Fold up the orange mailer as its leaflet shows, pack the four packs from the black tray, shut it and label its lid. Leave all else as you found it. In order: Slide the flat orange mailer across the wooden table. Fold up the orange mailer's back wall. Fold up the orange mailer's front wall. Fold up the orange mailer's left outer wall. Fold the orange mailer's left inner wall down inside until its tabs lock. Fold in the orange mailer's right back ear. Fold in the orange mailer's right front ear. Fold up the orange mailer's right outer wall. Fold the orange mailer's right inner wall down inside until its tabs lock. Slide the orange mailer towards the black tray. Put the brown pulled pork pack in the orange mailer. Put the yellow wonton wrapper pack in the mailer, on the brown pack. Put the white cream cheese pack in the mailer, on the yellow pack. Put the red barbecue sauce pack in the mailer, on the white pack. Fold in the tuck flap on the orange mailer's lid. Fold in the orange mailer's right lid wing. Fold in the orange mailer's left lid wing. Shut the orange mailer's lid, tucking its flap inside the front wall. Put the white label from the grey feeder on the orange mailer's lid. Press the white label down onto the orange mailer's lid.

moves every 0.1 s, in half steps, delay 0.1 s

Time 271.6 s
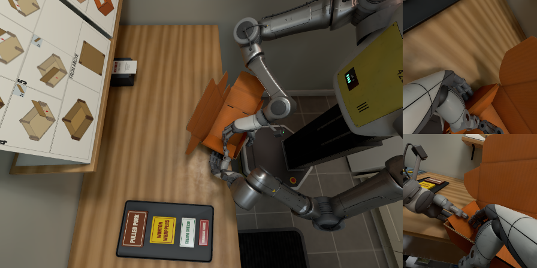C570 R544692304495593463402502517085t511501634i524605635m507600635r489601632e552646404 L524695296505525597554418519046t513481634i525418635m506420635r489417631e619689234

Ri501502500
Ri501499500 Lr496486499
Rt500498500i500501500m500503500r500503500
R501490499500500503500
R506480497500500506500t500498500i500500501m500503500e495492491
R509474497500500506500t499496500i500501501m500504500r500503500e492488489
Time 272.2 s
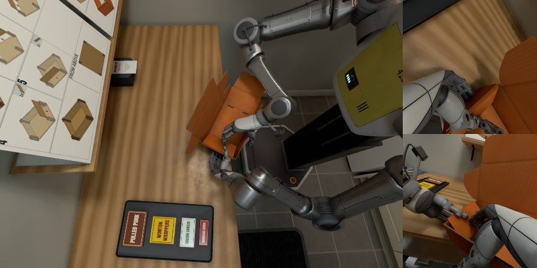C570 R544690304494593463402500517091t510499634i525608635m507603635r489604632e552645403 L524695296505525597554418519048t513482634i525418635m506418635r489417631e619689234

R510474499500500506500t500498500i500498501m500503500
R507474499t499496500i500501500m500505500r500505500 Lt500497500
R507474499501500504500m500503500r500503500
R506478500501500504500t499495499i500505499m500505500r500505500
R504482499t500499500i500502500m500501500r500502500
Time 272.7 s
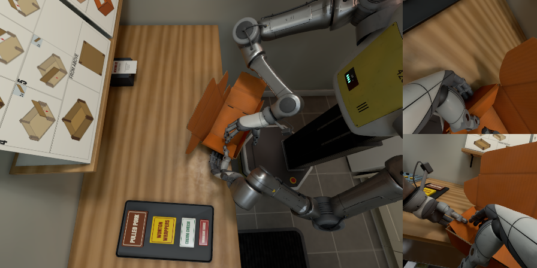C570 R546683303489592463402496518100t509493634i525609635m507609636r489610632e551643401 L524695296505525597554418519048t513482634i525418635m506418635r489417631e619689234

R501488499
R500494500t500503500i500497500
R500496500t500502500i500498500m500500499r500497500
R499496501500502503500t500505501i500499500m500498500r500494500 Lt501496499r497487500
Rt500501500i500499500m500499500r500500499
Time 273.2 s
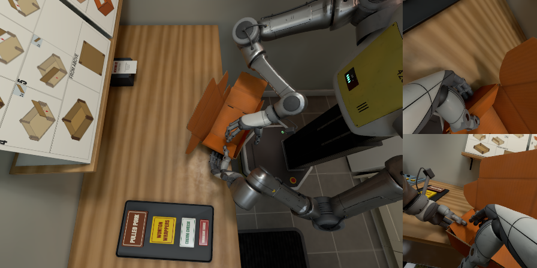C570 R546681303489592464402495518099t509494634i525609635m507610635r489609632e550643400 L524695296505525597554418519048t513482634i525418635m506418635r489417631e619689234

R497500500500502500500t501503500i500495500m500496500r500499500
R496500501m500495500r500496500
R496498501t501503500i500496500m500495500
R496498504499502499500t501503500i500495500m500495500r500496500e497492503 Lt500497500
R494498503t501503500i500495500m500495500r500495500
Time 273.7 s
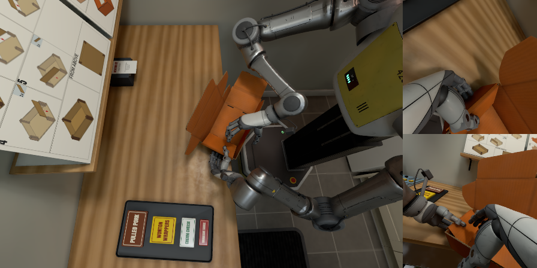C570 R546680303488592464402494519088t510499634i525603635m507604635r489604631e550642400 L524695296505525597554418519047t513481634i525418635m506418635r489416632e619689234

R494498503501502499500t501503500i500495500m500495500 Lr497488499
R491498503501502499500t501503500i500495500m500495500r500495500
R491498503500504497500t501503500i500495500m500495500r500495500
R491500505t501503500i500495500m500495500r500495500
R491500505499504499500t501503500i500496500m500495500r500495500
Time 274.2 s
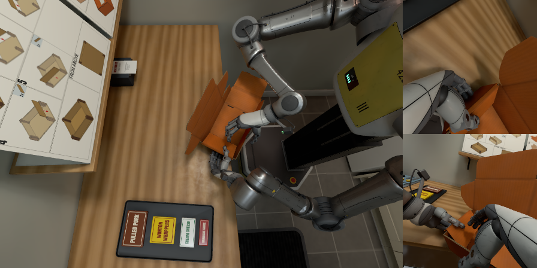C570 R544680304489593464402496522074t511504634i525594635m507595635r489596631e550642401 L524695296505525597554418519047t513481634i525418635m506418635r489417631e619689234

R490498504t501504500i500496500m500495500r500495500 Lt500497500
R487498504501504499500t501504500i500496500m500496500r500495500
R487498504500504497500t501505500i500496500m500495500r500495500
R487500504500504497500t501504500i500496500m500496500r500496500
R487500507500504497500t501504500i500496500m500495500r500496500
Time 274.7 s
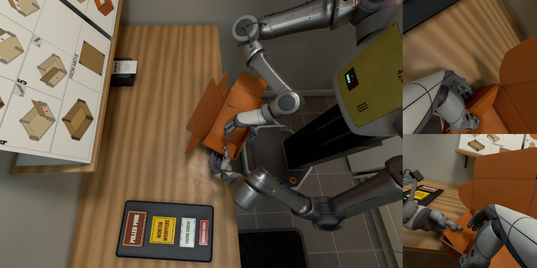C570 R541680305489593464403498525061t512510634i525588635m507588635r489588631e550642401 L524695296505525597554418519047t513481634i525418635m506418635r489417631e619689234

R484500507500504497500t500501500i500499500m499500500r500495500
R484500507500504497500t500507500i500497500m500498500r500494500 Lr497488499
R483500505501504496500t501510499i500495499m500497499r500496500
R483500505501506496500t501512499i500494499r500497500
R481498507500506494500t500510499e496490504
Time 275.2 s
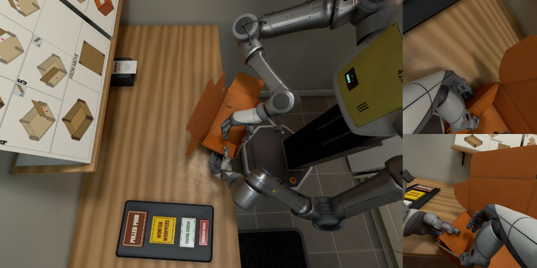C570 R537680306491593465404501528050t513516634i525581635m506583635r489581632e550641403 L524695296505525597554418519047t513481634i525418635m506417635r489417631e619689234

R481498507499506496500t500507499
R479500507500504494500t500509499i500498500m500499500
R477500508500504494500t499504499i500500501 Lt500498500
R476500507500506494500t500509499i500498500m500498500 Lm501502499
R479500507501506496500t500509499i500497500
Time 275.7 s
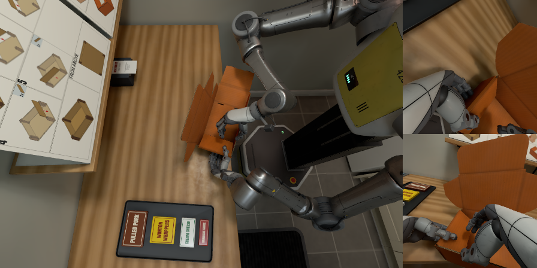C570 R532679308494594465406506533043t514521633i525579635m506581634r489580631e549639404 L524695296505525597554418519047t514480634i525416635m506417635r489417631e619689234

R486500505t500509499i500497499 Li500502500m500502500
Rt499507499 Lt500499500
Rt499505499 Li500503500m499500500
R499500499499500499500t499505499
Rt499505499 Li500504500m500499500
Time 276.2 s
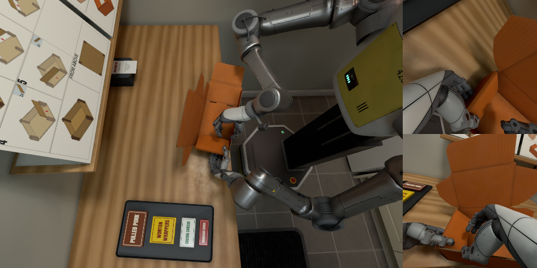C570 R530679309495594466407507535035t515526633i524575634m506580634r489580631e549639405 L524695296505525597554418519047t513480634i525416635m506418635r489417631e619689234

Rt499504499 Lt500499500
Rt499504499
Rt499504499 Lt500499500i500505500
Rt499504499
Rt499504499
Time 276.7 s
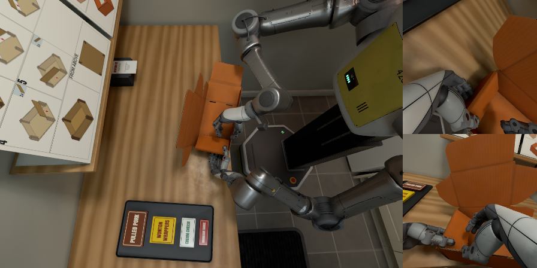C570 R530679309495594466407508535034t515527633i524575634m506580634r489580631e549639405 L524695296505526597554418519048t513481634i525417636m506418635r489417631e619689234

Rt499504499
Rt499504499
Rt499503499 Lt500499499i499505499
Rt499503499
Rt499503499 Li499505499r497487500
Rt499503499
Rt499504499 Lt500498500
Rt499504499 Lt500497500
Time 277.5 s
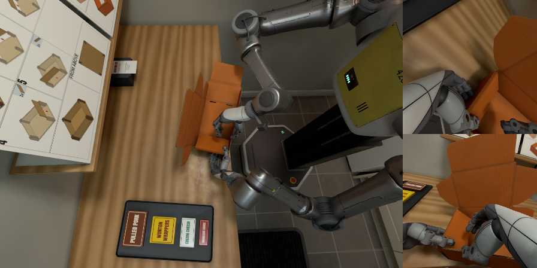C570 R530679309495594466407508535035t515527633i524575634m506580634r489580631e549639405 L524695296505525597554418519048t513482634i524418635m506418635r489417632e619689234

Rt499504499
Rt499504499
Rt499503499 Li500504499
Rt499503499
Rt499503500 Lt501497500
Rt499503500 Li500503500r496487499
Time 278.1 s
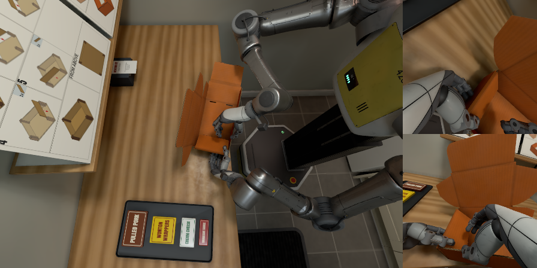C570 R530679309495594465407508535034t515527632i524575634m506580634r489580631e549639405 L524695296505525597554418519047t513481634i525418635m506418635r489417632e619689234

Rt499504499
Rt499504499
Rt499503499 L503518503
Rt499503499 Li501503500
Rt499503499
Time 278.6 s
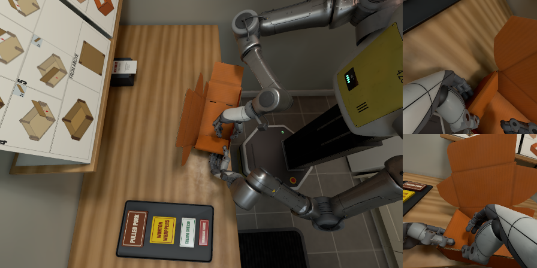C570 R530679309495594466407508535034t515528633i524575634m506580634r489580631e549639405 L524695296505526597554418519047t513481634i525418635m506418635r489417632e619689234

Rt499503499 Li500502500
Rt499503500
Rt499503500 Lr497486499
Rt499503499
Rt499503499
Rt499503499
Rt499503499
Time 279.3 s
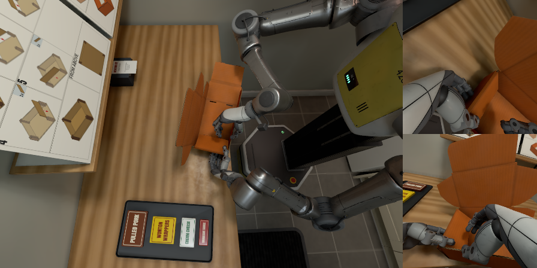C570 R530679309495594466407508535034t515528632i524575634m506580634r489580631e549639405 L524695296505526597554418519047t513481634i525418636m506418635r489417631e619689234

Rt499503499
Rt499503499 Lr497486498
Rt499503500
Rt499503500
R499500501t499503500
Rt499503499
Rt499503499 Lr497485499
Rt499503499 Lt500499500
Rt499503499 Li499502499r497485500
Rt499503499
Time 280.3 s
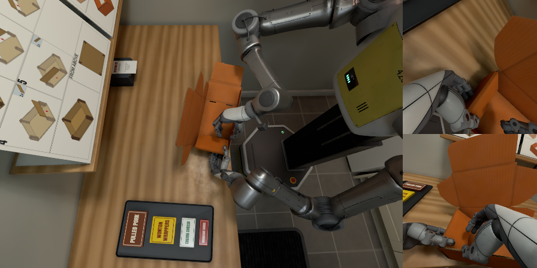C570 R530679309495594465407508535034t515528633i524575634m506580634r489580631e549639405 L524695296505526597554418519047t513481634i525418635m506418635r489417631e619689234

Rt499503499
Rt499503499 Li500501500
Rt499503499
Rt499503499
Rt499503500
Rt499503500 Li500500501
Rt499503500
Rt499503499 Lr497486499
Rt499502499
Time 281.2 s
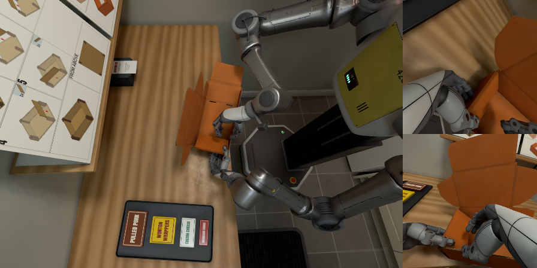C570 R530679309495594466407508535033t515528633i524575634m506580634r489580631e549639405 L524695296505525597554418519047t513481634i524418636m506418635r489417631e619689234

Rt499502499 Lr496487499
Rt498502499
Rt499502499 Li501500499
Rt499503500
Rt500509499i499492500m500492500r500498500
Rt500508499r500495500 Lt500498499
Rt499494502i501503501m500501501r500498500 Lr497487499
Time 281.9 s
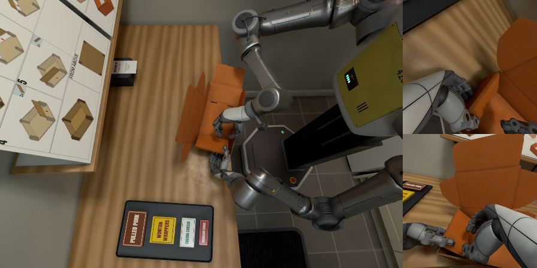C570 R530679309495594465407508535023t516534632i524571634m506576634r489578631e549639405 L524695296505526597554418519048t513481634i525418635m506418635r489417631e619689234

Rt498492503i501504501m500502501r500497500
Rm500501501r500498500 Li500500501
Rt500505499i500496499m500497499
Rt500500499i500500501m500498500 Lt500497500r497487500
Rt500499500i500501500r500499500 Li499500500
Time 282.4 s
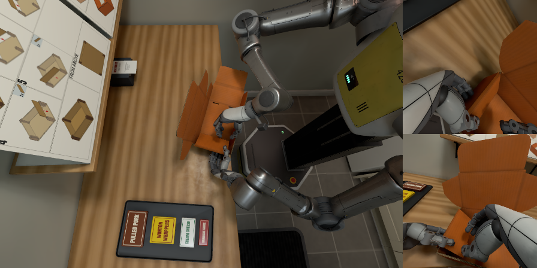C570 R530679309495594465407508535026t515531634i525571635m506575635r489574631e549639405 L524695296505526597554418519048t513482634i525417636m506418635r489417631e619689234

R497500506503504500500t500499500m500501500 L503512506504502499500
R496498513503506500500t500505499i500498499m500500499r500499500 L504504510497502500500t501496500
R494496517503508500500t500500501i500499500m500498500 L505500511493502504500
R495496518503508500500t500502500m500499500r500499500 L507496513490500504500
R495494518503510500500t500497501i500502501m500501501e497490503 L508496511489500505500r498491500
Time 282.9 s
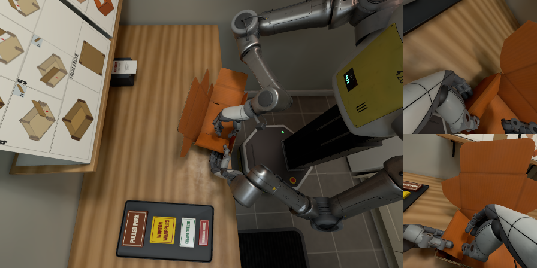C570 R529679311494594468408508539026t515531634i525572635m506574635r489573631e549639405 L524695297505531595555420524049t513482634i524417636m506417635r487413631e618689234

R495494515503510497500t500499500i500499500m500498500r500499500e497490503 L507496510489500505500t501496500i500501499m500501500r499494500
R494494517504508499500t500502500m500499500 L505498509487500504500m500502500r500495499
R495496518504508499500t500499500i500499500 L504498510486500505500r500501500
R495496518503508500500t500499500i500501500r500499500 L504498510486500505500m500503500r501503500
R495498518503510500500t500504499i500498500m500498500 L505498511486500505500i500500501r502509500
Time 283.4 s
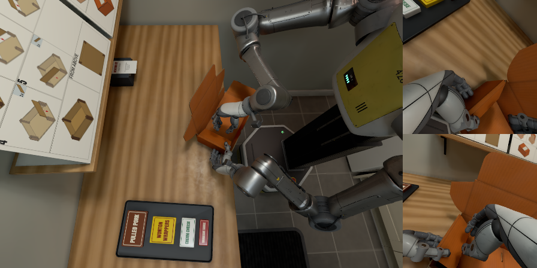C570 R527678316493595471412507546026t515530634i525572635m506573635r489572631e549638406 L525694299503544590558426534048t513481634i524418635m507416635r486407631e617689235

R495498518503510500500t501511497i499494498m500497499 L505498511486500505500r502508500
R495496518504508499500t501516496i499491498m500495499 L505496511486500505500r501506500
R497496511501506499500t499496501i500502500m500501500 L504498510490502504500
R500496506i501505502m500501501 L503500506494502503500r500502500
hold
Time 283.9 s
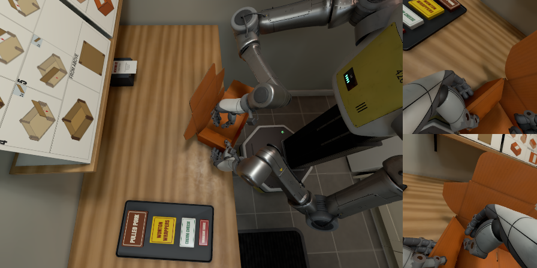C570 R525678319491596473415507553016t516537633i524568634m506570635r489571631e549638407 L526694301501554584562433542045t514479634i524418636m507418635r488416631e615688235

hold
R501500501 Lt500499501
hold
Lt500499500
R504500501 Lm499501500
L501498501t500500499
hold
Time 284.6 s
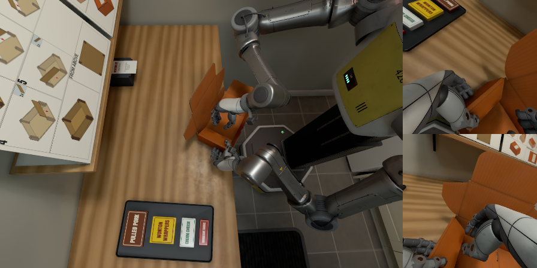C570 R525678320491596473415507553024t515531634i525571636m506571635r489571631e549638407 L526694301501554584562433542046t514480635i524418636m506418635r488417631e615688235

R501498501
Lm500500499
hold
R504506501499504501500
R511526500493518504500
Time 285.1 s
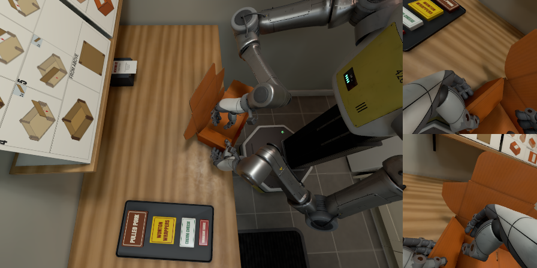C570 R525678320491596473415507553024t515531634i525571636m506571635r489571631e550639407 L526694301501554584562433542047t513481634i524418636m506418635r488417631e615688235

R516544499489528505500e519546485 Lm501500501
R514550497489528505500e522548485
R509548495491520505500e519538488
R503544492
R500538492499504501500
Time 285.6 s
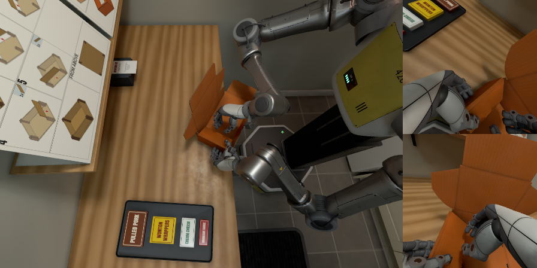C570 R527689318482593468427509568024t515531634i525571636m506571635r489571631e554649403 L526694301501554584562433542047t513481634i524418636m507418636r488417631e615688235

R496530493
R496524490500500500500 L501498501500502497500m500499500r500499500
R497518491 L500496500499508493500
R499514493 L494492500497516489500t500501500i500499500
R497512494 L490486501496528482500
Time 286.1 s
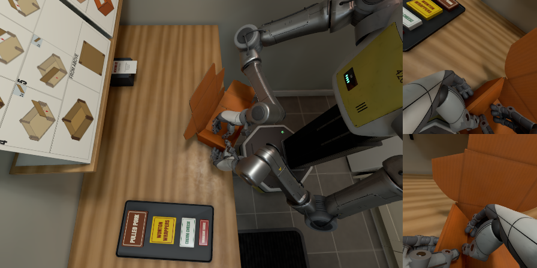C570 R526696316481593468428509568023t515531634i525571636m506571635r489571631e556652401 L526694301507554584561431540047t514480634i524418636m507417636r488416631e611686234

R497510494 L489482500499536479500
R497508494 L489484497505534482500
R497508494t500499501 L492488494516526488500i500501500m500501500r500501500
R499508493 L493492493530518491500
R497510491e497498491 L495496491538514494500
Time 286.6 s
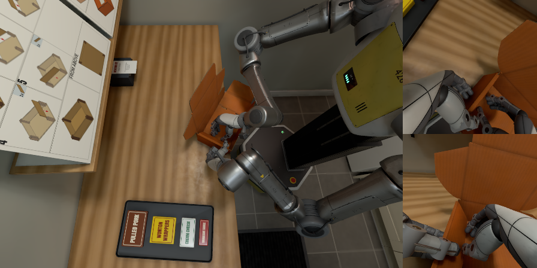C570 R525699314481593468427509568023t515531634i525571636m506571635r489571631e556653400 L524691300536546581558421519049t513481634i524415636m507417636r488417631e599679231

R496510490e496496490 L496498493538510494500t500499500i501504499
R493510487 L496500499533508496500
R493510484t499496501 Li501506499m500503499
R492510480 L505498511507502499500m500504499
R488508476t499495501i500499500 L510498516i500507500
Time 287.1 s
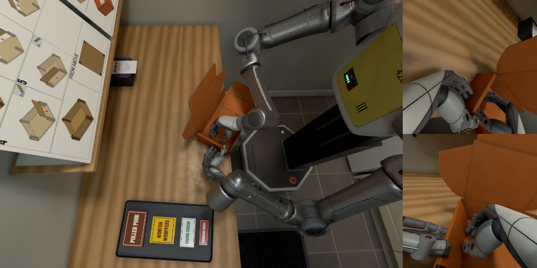C570 R524700312481593468427509568021t516533634i525571636m506571635r489571631e555652397 L522690297543523587556417495050t513480634i525414635m507415635r488417631e600680232

R486506471t499494501 L512498521i500508500m500506500
R484504466 L515500527i500509500
R484500463t499494501 L519500531i500510500m500508500
R484498463t499493501i502499500 L522500537i500511500
R487496466i502499500 L523502541m500510501
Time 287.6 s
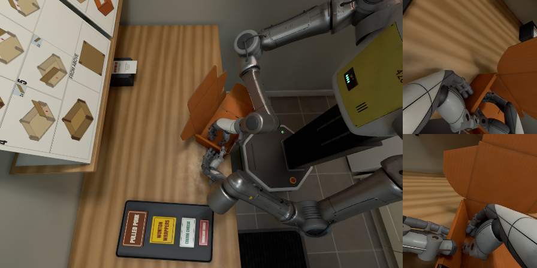C570 R522700309482594471427508568022t516533634i523571635m506571635r489571631e554651393 L521690296539526588557418499051t514480634i525413635m507413634r488417631e601680231

R489496469t499493501 Li499513499m499511501
Rt499492501 Li499514499m499512501
hold
Rt498492501i503498500 Li499514500m500512502
Rt499495501i503499500 Li500514499m500512502
Rt500501500i502499500m500499500 Li500515499m500513502
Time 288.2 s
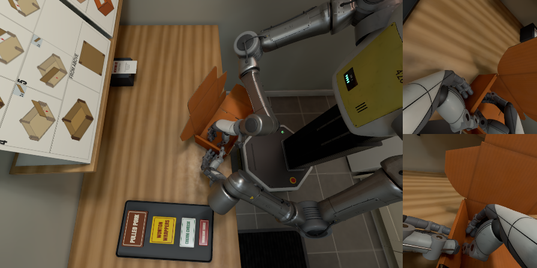C570 R521699308482594471427507568023t516532633i523571635m506571635r489571631e554651393 L521690295538528588558418501049t514480634i525416636m506415635r488417631e601680230

Rt500506499i502497499m500497499 L527502546
R491498479t501511498i501494499m500496499 L523502541i499514499
R490500481t501511498 L522502537
R492500483t500509498m500499500 L519502531i499513498m499511501
R493500487t500508498m500501500e497496491 L518500530
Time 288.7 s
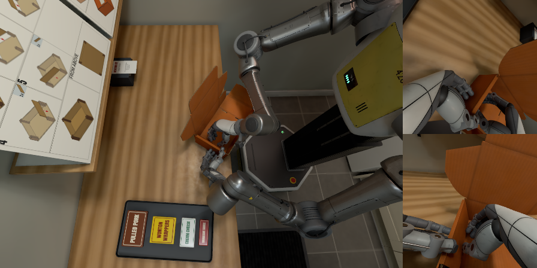C570 R521699308482594470427508568019t516533634i523571635m506567634r489571631e554651393 L520690295539527588557418499046t513480634i525418636m507418635r488417631e600680230

Rt500505499i502496499m500502500
Rt500503500i502497500 L518498530m500509501
Rt500502500i502498500m500502501 Li499510498
Rt500501500 Li499509498m500508501
Rt499500500i502499500 Li499508498
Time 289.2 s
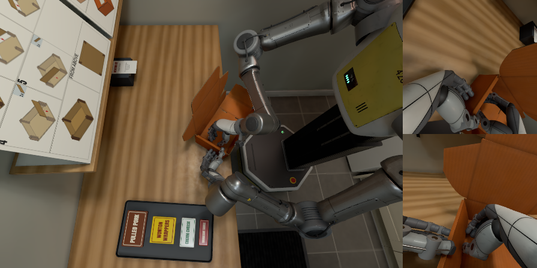C570 R522699308482594470427508568021t516533634i523570635m506569635r489571631e554651394 L520690295541526588557418498045t513481634i525421635m506420635r488417631e600679230

R495504489i502500500 L515500527m500507501
R495504491m500501500 L514500523i500506499
R496504493t500499500 L511498520i500504500m501506501
L511498517
R496502493t499500500 Li500502500m501505501
Rt500503500i502498500m500499500 Li500502500
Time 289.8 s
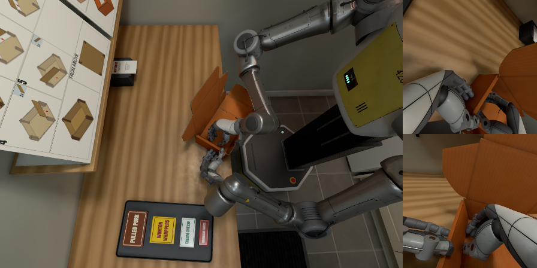C570 R522699309482593469427509568021t516532634i523570635m506570635r489571631e554651394 L520690294542524588556417496044t513481634i525422635m506419636r488417631e599679230

Rt500505499i501497500m500498499 Lt500499500i500501500
Rt500505499 Li500500499m500505500
R496502493499498501500t500503500i502498500m500500499 L512498519504502499500i500499500
R499500493499492501500t500501500i502499500m500501501 L517498514504496499500
R503500492497488503500m500501501 L521496510504490499500i500499500
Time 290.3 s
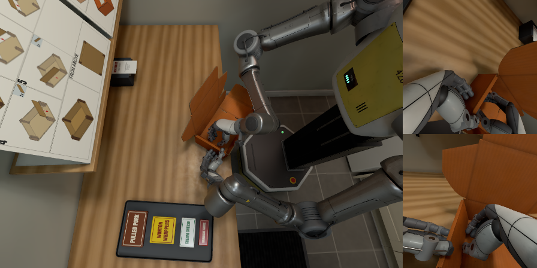C570 R522699309483593469426509567020t516534634i524570635m506569635r489571631e554651395 L521690294540524588556417497045t514480634i525421635m506417636r488417631e601680230

R506498492497484503500t500499500i501499500 L524496510503486497500i500499500
R507498493499480501500i501499500 L525498509503484497500i500499500m501506499
R509500492499478501500 L528498509504482499500t500501500i500498501
R509500492497478500500t499498501 L531498509504480499500
R510500493497476500500e493484518 L532498511503478500500i500498501
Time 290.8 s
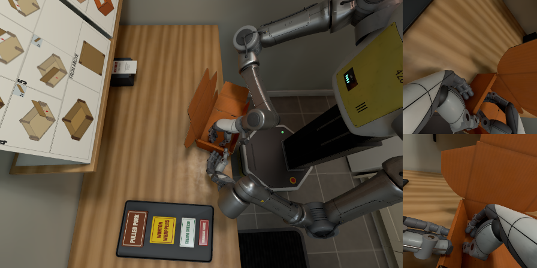C570 R524699308488593466416509554020t516534634i524570635m506570635r489571631e554649399 L525690293525523594556417506046t513481634i525419635m507418636r488417631e612684230

R511500492499474501500i501500500m500501500e491480520 L532498511503476500500
R513498493499474501500 L532498513501476499500m499505499
R513498493497474500500 L531498515501476499500m499504499
R511500495497474500500 L531498515503478500500i501499500
R511498495499474501500 L529498516504480499500i501498500
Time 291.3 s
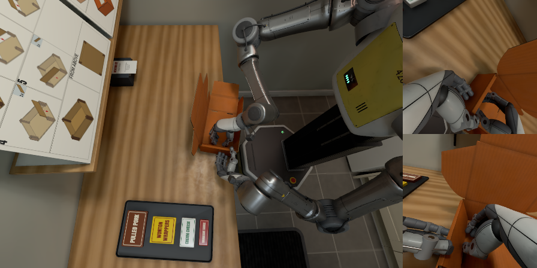C570 R527699307496593464406509534020t516534634i524570635m506571635r489571631e552645405 L531689293503524597553417519046t513481634i524418636m506419635r488417631e626690233

R513498496499478501500 L527500516504482499500
R511498495497480500500 L522500517503484500500m500502500
R510498496497482500500 L518498516501484501500i501499500
R509498495497486500500 L515496516503488500500
R507498496e496490504 L511498514503494500500m500501500
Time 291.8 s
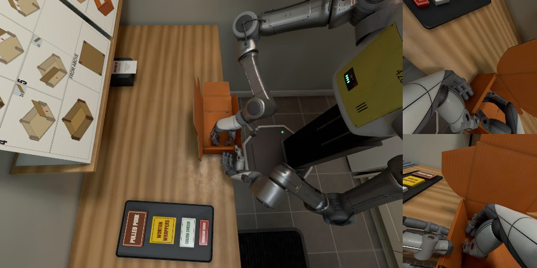C570 R529699307501593464402508518020t516534634i524571635m506571635r489571631e552643409 L536690295487523596549417526046t513481634i525417635m507420635r488417631e636694239

R504498496499496499500e496492501 Lm500501501
Lm500501501
Li500501500m500500501
R506498494499498501500
R504498496497500500500 Lm500499501
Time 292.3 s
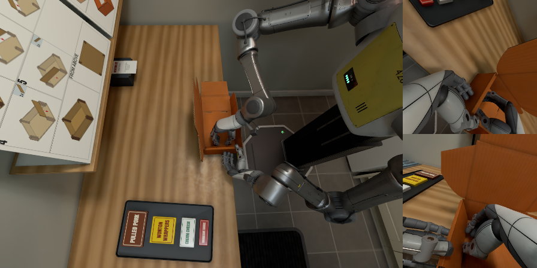C570 R529699307502593464402509516020t516534634i524570635m506571635r489571631e552641410 L536690295487523596549417527047t513481634i525417635m507419635r488417631e637694239

R503498500494502500500 L501496507500502500500t500499500i500502500
R501498504492504500500i501499500m500499500r500499500 L500496503499502499500
R501498507489506500500i500499500 L500496503499502499500i500503500
R503500509483506500500i500499500 L501496501
R504502510476504498500t500498500
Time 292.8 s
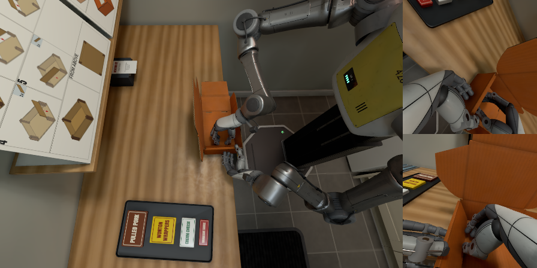C570 R529699308501590456402511519020t516533634i525569635m506570635r489570631e554644414 L536689295488524596549417527046t514480634i525418636m507419635r488417631e635694238

R503504511469504499500e534528550 Li500502500
R501508513462502498500t500497500
R503512511460502499500 Lr500501500
R503510509469502499500
R503506506479500501500 L500498500501504501500
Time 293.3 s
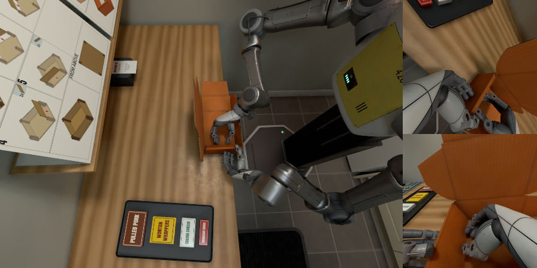C570 R529701310501573432403518517022t515531634i525569635m506570635r489570631e565654426 L536689295488524596549417527046t514480634i525419636m507418636r488418631e635694238

R501506501489500500500 L494500497504510504500
L487502493505518509500i500502499
R501504499t500500501r499501501 L480504491510528513500e471488478
L476504490511534517500i500501500
Rt500501500 L475502491510534519500i500499501
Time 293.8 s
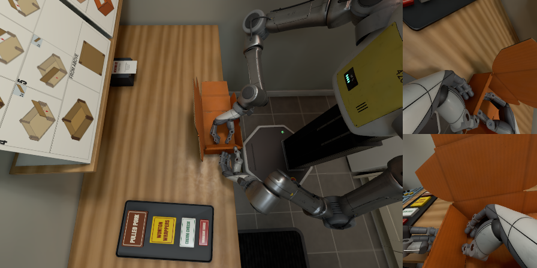C570 R529700310501570429403518516023t515530635i525569635m506570635r489569631e568655428 L533690293505517598560420511044t514480634i525421635m507418636r488418631e630691233

L477502494507530519500
Rt500502500r499502502 L480502497502522517500
Rt500501500r499503502 L484502501498512521500i501497500
Rt500501500 L487504504495504527500i501496500
L489504505494496531500i501495501
